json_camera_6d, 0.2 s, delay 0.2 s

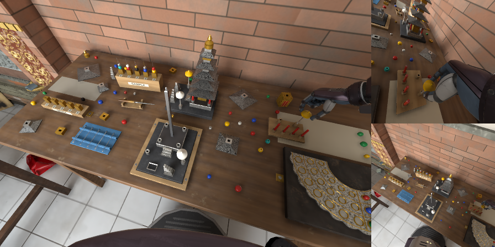R 402 -36 548, -14 63 76, -55 -69 47, 17, tips 13 18 105, 13 58 106, 6 37 62, -8 34 55, -18 33 50. Base. Head 7 56. Camera 1323, 0 -56 -83
{"arm": {"position": [0.402, -0.036, 0.548], "rotation": [-0.824, 0.356, -0.441, -0.550, -0.691, 0.470], "gripper": 0.017, "thumb": [0.013, 0.018, 0.105], "index": [0.013, 0.058, 0.106], "middle": [0.006, 0.037, 0.062], "ring": [-0.008, 0.034, 0.055], "little": [-0.018, 0.033, 0.050]}, "base": [0.000, 0.000, 0.000], "head": [0.114, 0.974]}

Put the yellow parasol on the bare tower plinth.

{"arm": {"position": [0.402, -0.038, 0.546], "rotation": [-0.824, 0.356, -0.441, -0.550, -0.691, 0.470], "gripper": 0.001, "thumb": [0.013, 0.027, 0.103], "index": [0.014, 0.051, 0.104], "middle": [0.006, 0.037, 0.059], "ring": [-0.008, 0.034, 0.052], "little": [-0.017, 0.033, 0.048]}, "base": [0.000, 0.000, 0.000], "head": [0.112, 0.974]}
